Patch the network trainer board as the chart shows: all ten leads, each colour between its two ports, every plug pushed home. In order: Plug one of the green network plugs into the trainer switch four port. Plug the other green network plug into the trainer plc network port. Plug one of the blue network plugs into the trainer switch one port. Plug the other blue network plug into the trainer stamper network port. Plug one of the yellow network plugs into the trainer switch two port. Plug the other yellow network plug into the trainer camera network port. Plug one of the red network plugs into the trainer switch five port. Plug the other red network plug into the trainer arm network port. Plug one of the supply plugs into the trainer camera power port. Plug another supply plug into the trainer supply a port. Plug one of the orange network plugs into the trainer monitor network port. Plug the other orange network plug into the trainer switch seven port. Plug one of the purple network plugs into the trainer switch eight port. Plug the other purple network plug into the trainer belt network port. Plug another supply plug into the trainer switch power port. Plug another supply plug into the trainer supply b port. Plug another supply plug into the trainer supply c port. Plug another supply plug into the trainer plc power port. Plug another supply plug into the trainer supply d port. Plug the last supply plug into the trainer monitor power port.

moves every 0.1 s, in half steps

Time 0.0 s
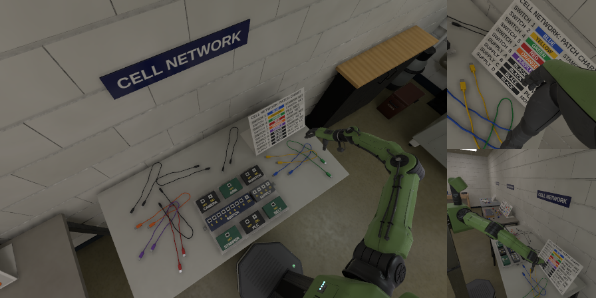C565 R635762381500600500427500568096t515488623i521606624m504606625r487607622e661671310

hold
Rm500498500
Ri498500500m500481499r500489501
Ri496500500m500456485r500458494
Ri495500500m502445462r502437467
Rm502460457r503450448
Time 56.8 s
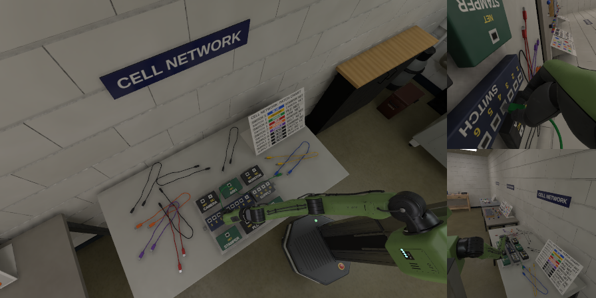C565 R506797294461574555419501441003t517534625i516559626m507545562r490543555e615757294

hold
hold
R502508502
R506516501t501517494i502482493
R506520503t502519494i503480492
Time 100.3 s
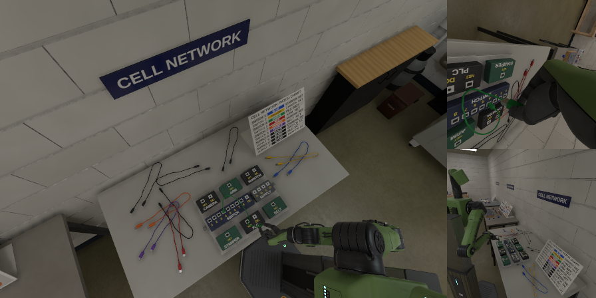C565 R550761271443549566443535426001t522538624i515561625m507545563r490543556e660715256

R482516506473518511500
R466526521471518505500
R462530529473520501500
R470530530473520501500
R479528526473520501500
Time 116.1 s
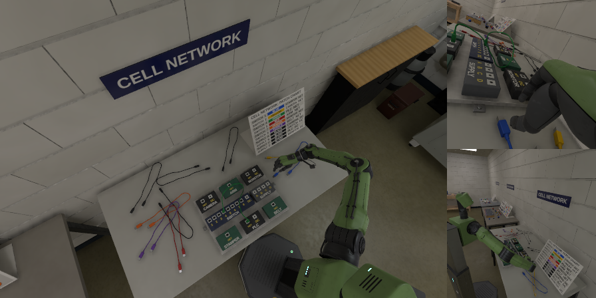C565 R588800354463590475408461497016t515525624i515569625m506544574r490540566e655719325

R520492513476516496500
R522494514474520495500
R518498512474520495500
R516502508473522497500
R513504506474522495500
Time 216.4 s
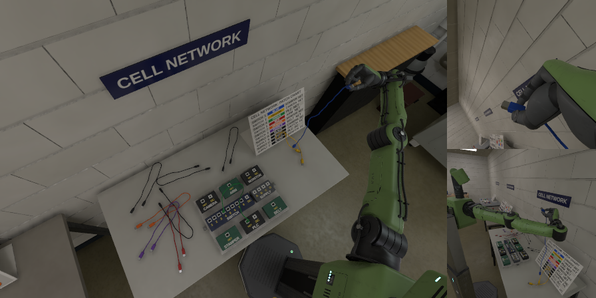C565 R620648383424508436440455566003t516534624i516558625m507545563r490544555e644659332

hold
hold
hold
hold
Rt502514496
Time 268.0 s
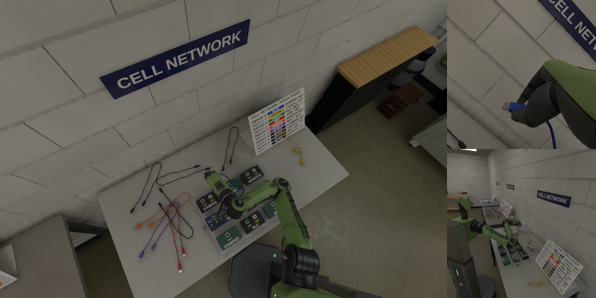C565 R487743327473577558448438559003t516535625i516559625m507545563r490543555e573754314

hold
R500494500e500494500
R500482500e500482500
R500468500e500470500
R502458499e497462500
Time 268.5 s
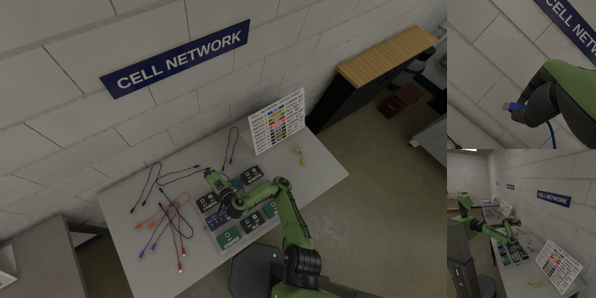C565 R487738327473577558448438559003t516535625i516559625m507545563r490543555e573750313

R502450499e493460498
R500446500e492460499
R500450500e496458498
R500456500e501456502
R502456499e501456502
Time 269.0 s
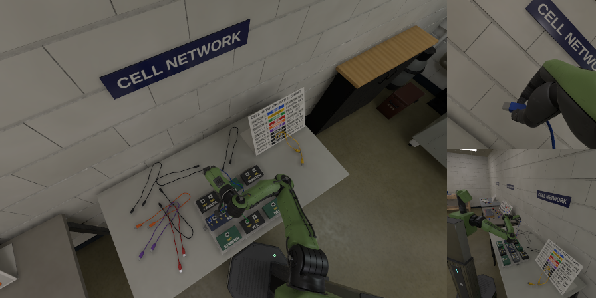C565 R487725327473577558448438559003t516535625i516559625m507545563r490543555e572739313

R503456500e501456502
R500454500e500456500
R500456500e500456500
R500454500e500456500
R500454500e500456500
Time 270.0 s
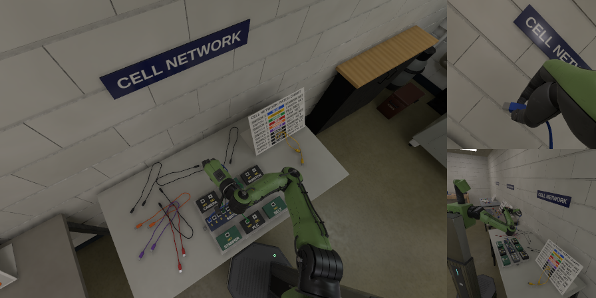C565 R487706327473577558448438559003t516535625i516559625m507545563r490543555e574716314

hold
hold
hold
hold
hold
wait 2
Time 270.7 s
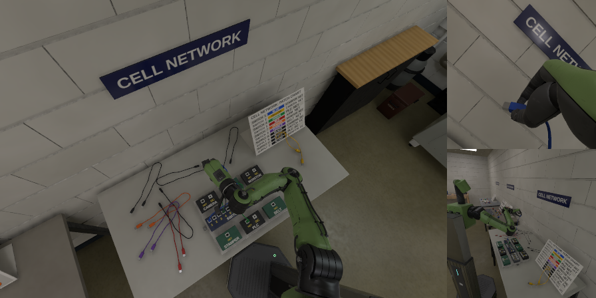C565 R487706327473577558448438559003t517535624i516559625m507545563r490543555e573716314

R493520480503488492500
R489542459507476484500
R488550449507470481500
R491552447507470481500t500517494i503484495
R492554444507468481500t500516494i502486495
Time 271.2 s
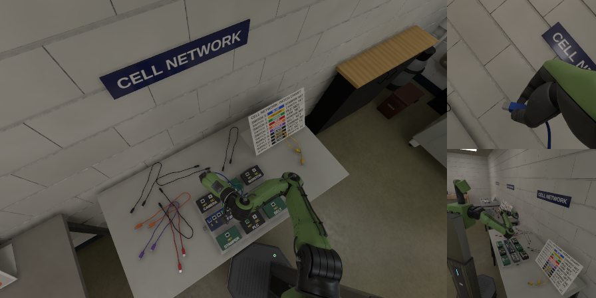C565 R485717315472578556428444541002t517535624i516559625m507545563r490543555e576722310

R494556444508468482500
R497558444507468484500
R499562443507468484500t500518493i503482493
R503564442507468484500t501521492i504479492
R506564442510468484500t501524490i504477490
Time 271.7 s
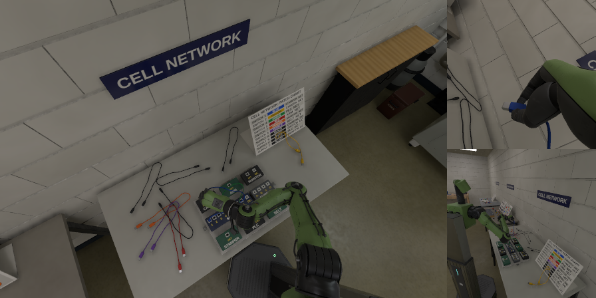C565 R484733301468578554411455512002t517535624i517559625m507545563r490543555e583732302

R510568441510466484500t502526488i505474488
R516574439508466485500t502529487i502471486
R526576438508468485500t504528487i502471485
R535576436510468487500
R542576435508468488500i505472486
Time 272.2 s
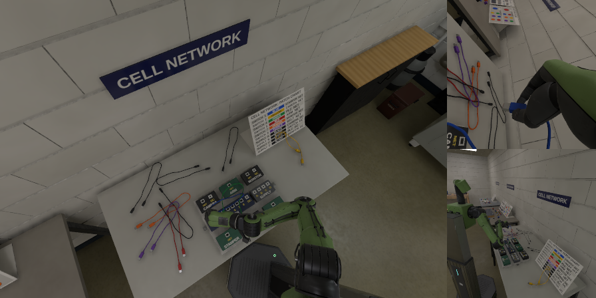C565 R490752284462578551407468480001t516536624i516559625m507545563r490543555e596743288

R548574436509472489500
R555568438509474489500
R559562439512476490500
R561554445513478491500
R562550452513480491500
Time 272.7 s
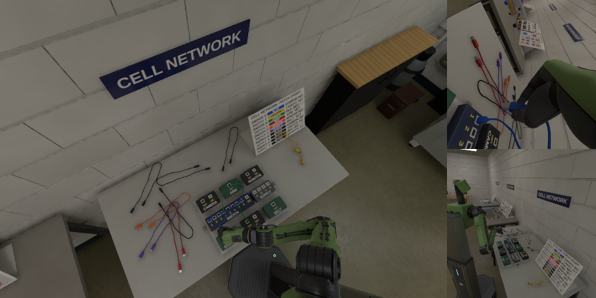C565 R504769268458575550412480456001t517536624i516559625m507545563r490543555e615746266

R552554466518484490500t503525489i505474488
R536560480521488490500t501517494i503482493m500500499
R518560493518492490500t501512496i502487495
R505560503516494491500
R500554506510496494500
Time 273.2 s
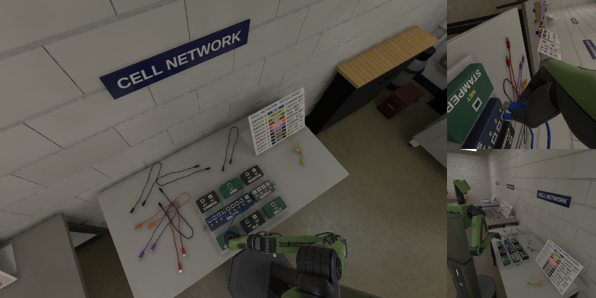C565 R511785265459570559416495446002t517535624i516560625m507545562r490543555e623746248

R500548503507498496500t500513496m500500501
R501540502
R500532500502500499500
R500524500
R500520500
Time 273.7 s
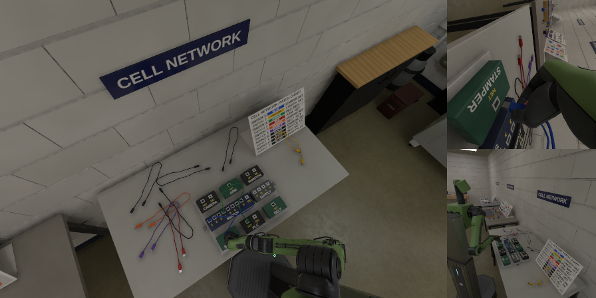C565 R511794265460569560416498446003t517535624i516559625m507545563r490543555e621748244

hold
hold
R502500499
hold
hold
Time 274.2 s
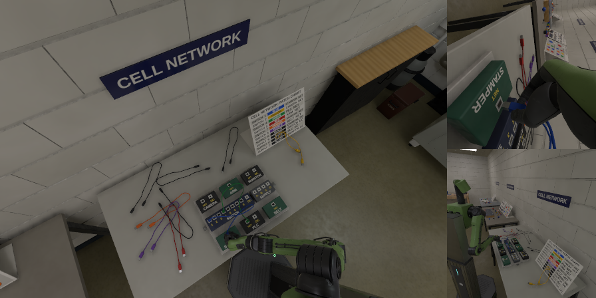C565 R511795265460569560416498446003t517535624i516559625m507545563r490543555e621748243

R499504498503498500500
R499510496504498499500
R499510496
R499508498502500499500
R500508500
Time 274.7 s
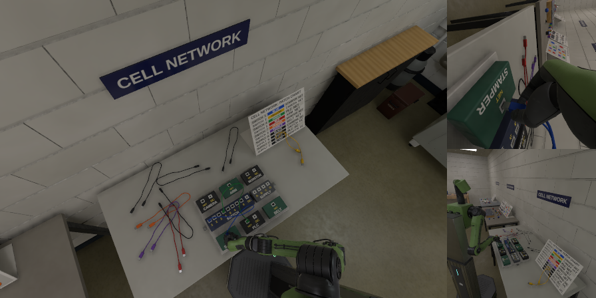C565 R511798264460568562416500445003t517535624i516559625m507545563r490543555e620749241

R503506500
R503504500
hold
Rt501517494i503484494
Rt501520493i503481493
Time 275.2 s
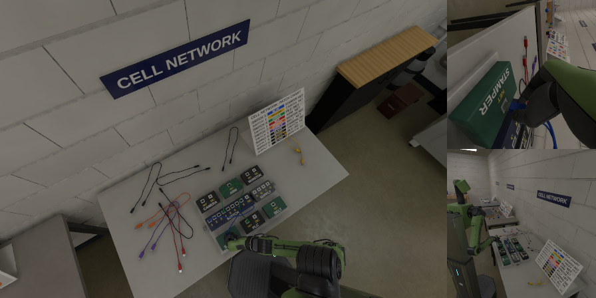C565 R511798264459568562416500445002t517535624i516559625m507545563r490543555e620749241

Rt501524490i504477490
R502502499t502526488i505474488
R503504497t503528487i505471486
R505504496
hold
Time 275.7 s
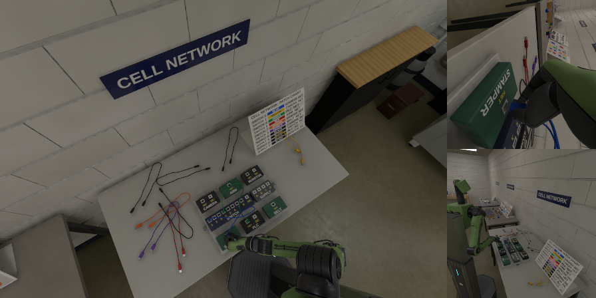C565 R511798264459568562416500445001t516536624i516560625m507545563r490543555e621749240

hold
hold
R504506502t504530485i506468483
R507510505t504531485
R508514503
R508516503
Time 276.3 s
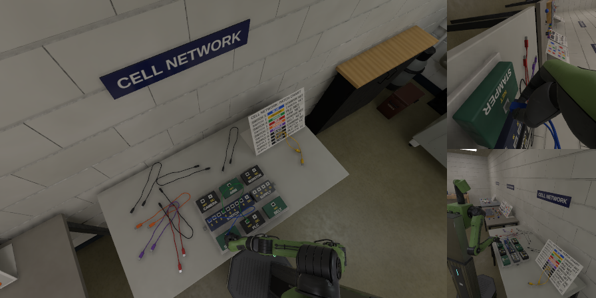C565 R512799264459567561416499445001t517537624i516560625m507545563r490543555e621748241

R508518503
R510520505500500497500
R510520505
R510522505
R510524505
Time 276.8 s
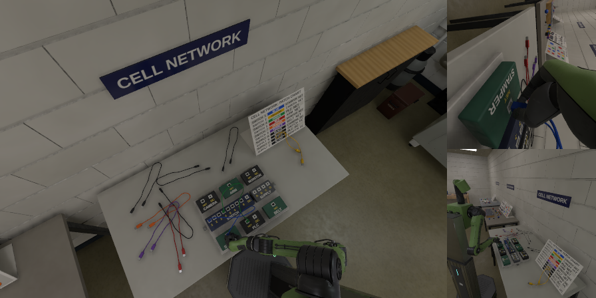C565 R512800264458567562417498445000t515538623i516561625m507545563r490543555e621748241

R508524503t506528486i507466483
R507520505t505530485
hold
hold
hold
R503506503
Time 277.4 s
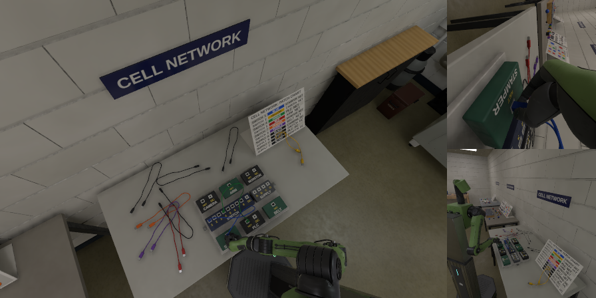C565 R512801264458567562417499445000t514539623i515562626m507545563r490543555e621748241

R500498500
R498496501
hold
R500502500
R503504500
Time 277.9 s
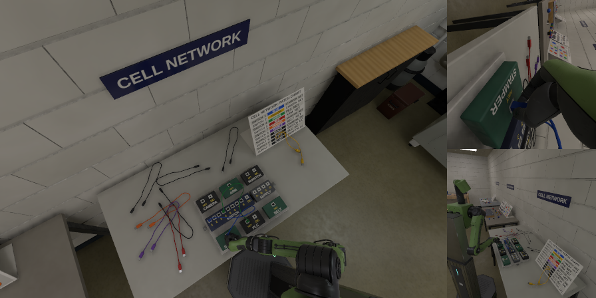C565 R512801264459567562416500445000t516538623i515562626m507545563r490543555e621748241

R503502500
R500500500t502523490i505473488
Rt501508497i502490497
Rt500499500i500501500
Rt500498500i499502500
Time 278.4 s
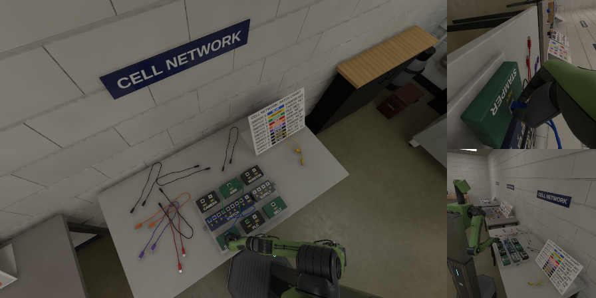C565 R512801264459567562416500445002t515537623i516563626m507545563r490543555e621748240

Rt500497500i499502500
Rt500497500i500502500
hold
hold
Rt500497500i500498499m500500502r500498504
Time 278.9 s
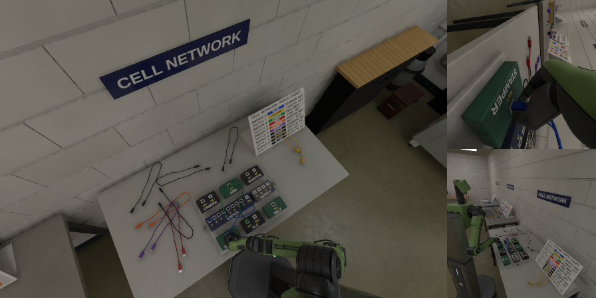C565 R512801264460568562416500445007t515534623i515566626m507545563r490543555e621748240

Rt500496501m500498507r500499505
Rm500499508r500499505
Ri500499500r500499505
Rm500500502
R502498499m499500502
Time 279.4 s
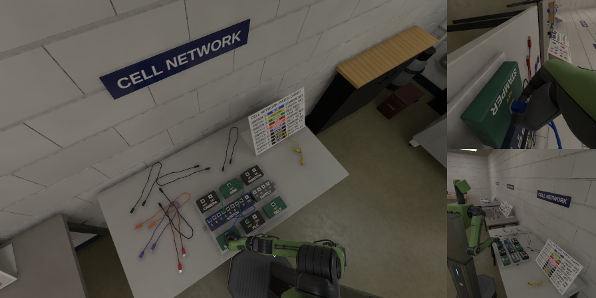C565 R512801264459568562416500445009t515530624i515565625m507543571r490541563e621749240

R506488492
R510474484m500500501
R510456481
R510442481r500499501
R507426486m500500501r500499502
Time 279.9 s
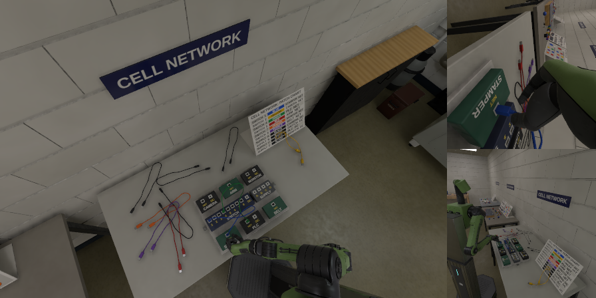C565 R515790260459568561417500445009t515530624i515564625m507543572r490540564e624746236

R505418496500498497500t500495500i500504500m500500502
R493432529502496487500
R486454564507498481500
R489472591513504476500
R499484601518510472500
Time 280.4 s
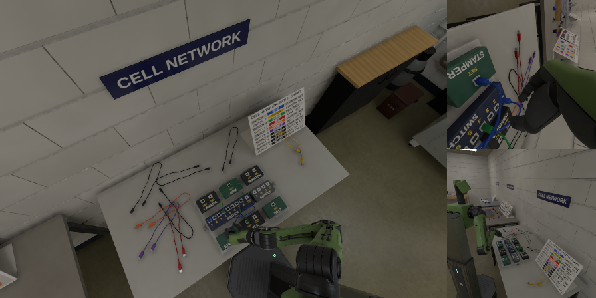C565 R514776274470569566418517446016t515525624i515568625m507543574r490540565e620745262

R514486593521514472500r500500501
R530486585521516472500
R542488577521518472500
R548490575521518472500
R554490569521518472500
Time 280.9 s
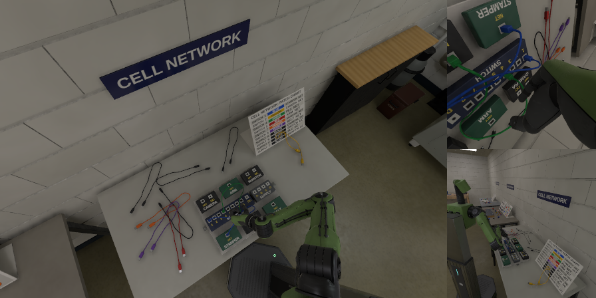C565 R525773297498559581419547464016t515525624i515568625m507543574r490540566e612732290

R560486564521518472500
R563482559523518472500
R565480555523518475500
R565478552523518475500
R567476548523516475500
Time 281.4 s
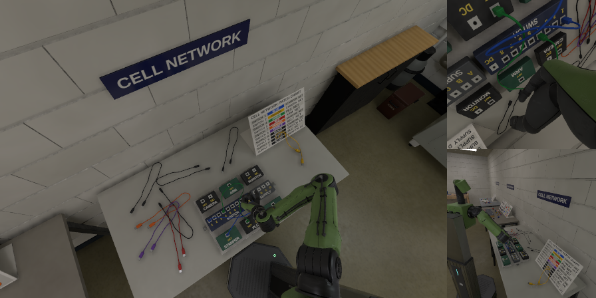C565 R544767313524538589430570489016t515525624i515568625m507543574r490540566e609714306

R565474542525516476500
R558474534522514479500
R537484518514510488500
R512494505505504496500
hold
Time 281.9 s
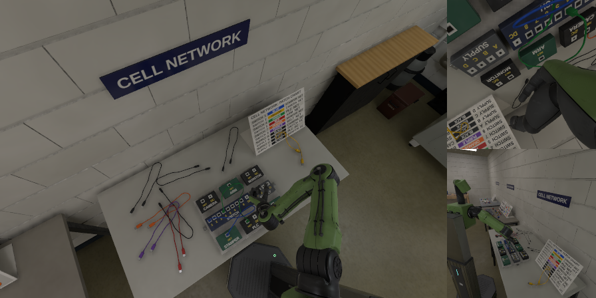C565 R554762319535523591438578504016t515525624i515568625m507543574r490540566e606703312

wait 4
R502502499
hold
hold
R500500500
hold
